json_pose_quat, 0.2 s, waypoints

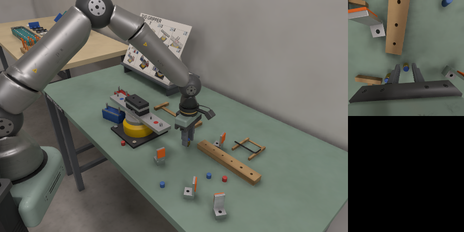R 266 -504 830, 0 0 -100, -84 54 0, 32. Base. Camera -528 -466 1433, 85 2 -53, 2 -100 0
{"arm": {"position": [0.266, -0.504, 0.830], "rotation": [0.003, 0.480, -0.877, 0.000], "gripper": 0.032}, "base": [0.000, 0.000, 0.000]}

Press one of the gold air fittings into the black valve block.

{"arm": {"position": [0.266, -0.504, 0.831], "rotation": [-0.001, 0.480, -0.877, 0.002], "gripper": 0.000}}
